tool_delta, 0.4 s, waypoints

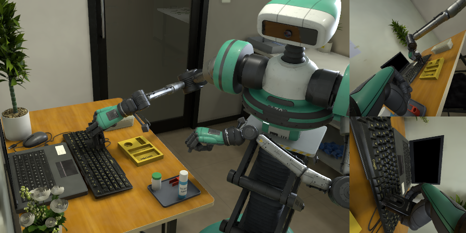R -266 673 1168, -54 71 46, -69 -5 -73, 40, tips 15 18 124, 23 74 126, 6 74 125, -10 43 55, -22 42 51. L 91 649 1021, -52 85 10, 83 53 -16, 0, tips 21 -44 80, 17 -47 124, 6 -44 74, -10 -41 66, -22 -38 60. Base. Camera 760, 2 45 89, 100 -5 0

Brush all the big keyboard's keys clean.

R574533429500500500485t503530492i499485496m499485496r500499501l501500500 L500500500t500500500i500501500m500500500r500500500l500500500 B500500500
